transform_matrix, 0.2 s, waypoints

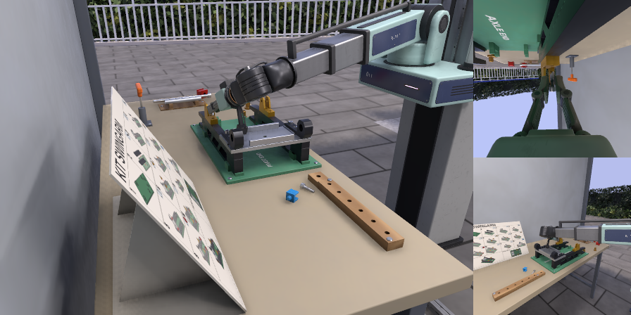R 751 -2 923, 23 -85 -48, 96 26 0, 11. Base. Camera 1010 989 1237, -28 -86 -43, -95 32 -3
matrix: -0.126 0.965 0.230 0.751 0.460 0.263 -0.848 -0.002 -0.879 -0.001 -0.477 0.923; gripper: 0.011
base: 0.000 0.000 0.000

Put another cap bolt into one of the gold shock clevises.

matrix: -0.123 0.965 0.232 0.751 0.462 0.263 -0.847 -0.001 -0.878 0.003 -0.478 0.919; gripper: 0.000
